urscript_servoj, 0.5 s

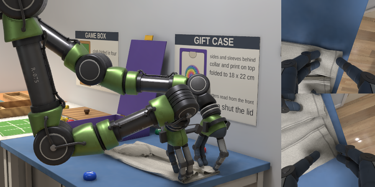R joints 15 5 108 46 -109 88, 509 -248 29, 17 3 -98, 1 -100 -3, 32, tips 0 -25 145, 12 24 147, -12 24 146. L joints -34 50 38 28 -60 137, 627 -213 29, -8 0 -100, 34 -94 -3, 32, tips 0 25 146, 12 -24 147, -12 -24 147. Torso joints 578. Base. Camera -57 -1355 454, 37 92 -16, 93 -37 0
servoj([0.2590, 0.0883, 1.8820, 0.7950, -1.9026, 1.5400]) # right
rq_move(190) # right
set_thumb([0.000, -0.025, 0.145]) # right
set_index([0.012, 0.024, 0.147]) # right
set_middle([-0.012, 0.024, 0.146]) # right
servoj([-0.5991, 0.8642, 0.6687, 0.4932, -1.0444, 2.3944]) # left
rq_move(191) # left
set_thumb([0.000, 0.025, 0.146]) # left
set_index([0.012, -0.024, 0.147]) # left
set_middle([-0.012, -0.024, 0.147]) # left
set_torso([0.578])
set_base([0.000, 0.000, 0.0000])

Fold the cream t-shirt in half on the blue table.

servoj([0.2464, 0.1003, 1.8417, 0.7685, -1.8775, 1.5324]) # right
servoj([-0.6078, 0.9035, 0.5656, 0.5025, -0.9959, 2.3661]) # left
rq_move(190) # left
set_middle([-0.012, -0.023, 0.146]) # left
set_base([0.000, 0.000, -0.0001])
